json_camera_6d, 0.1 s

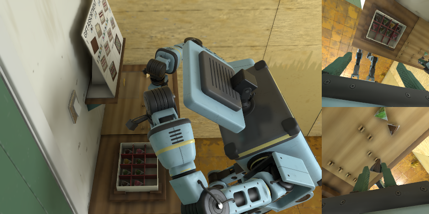R -5 -49 1490, 7 60 79, 51 -71 49, 30. L -13 101 985, -3 57 82, -19 -81 56, 110. Camera 1150, -1 -69 -72
{"right": {"position": [-0.005, -0.049, 1.490], "rotation": [-0.860, -0.367, 0.355, 0.505, -0.709, 0.492], "gripper": 0.030}, "left": {"position": [-0.013, 0.101, 0.985], "rotation": [-0.982, 0.135, -0.132, -0.186, -0.808, 0.559], "gripper": 0.110}}

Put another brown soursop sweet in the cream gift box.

{"right": {"position": [-0.012, -0.004, 1.445], "rotation": [-0.979, -0.138, 0.149, 0.200, -0.776, 0.599], "gripper": 0.025}, "left": {"position": [-0.013, 0.102, 0.985], "rotation": [-0.982, 0.136, -0.132, -0.187, -0.808, 0.558], "gripper": 0.110}}
